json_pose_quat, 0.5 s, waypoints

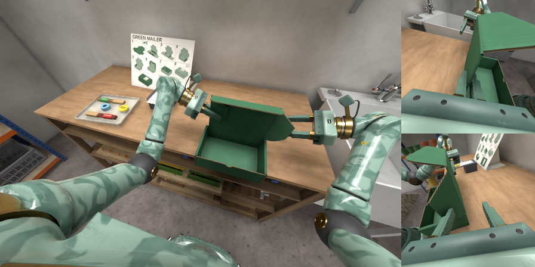R 569 -175 951, 16 91 -39, 99 -15 4, 64. L 553 67 949, 0 -91 -40, -100 0 -1, 9. Base. Head 17 50. Camera 170 22 1297, 62 19 -77, 29 -96 0
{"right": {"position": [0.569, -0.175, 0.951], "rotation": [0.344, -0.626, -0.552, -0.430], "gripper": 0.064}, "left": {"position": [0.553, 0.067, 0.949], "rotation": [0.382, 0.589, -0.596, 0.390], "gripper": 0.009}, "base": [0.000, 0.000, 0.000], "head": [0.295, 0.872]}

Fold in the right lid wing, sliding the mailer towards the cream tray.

{"right": {"position": [0.560, -0.112, 0.952], "rotation": [0.376, -0.581, -0.600, -0.402], "gripper": 0.060}, "left": {"position": [0.554, 0.068, 0.949], "rotation": [0.376, 0.599, -0.587, 0.395], "gripper": 0.005}}
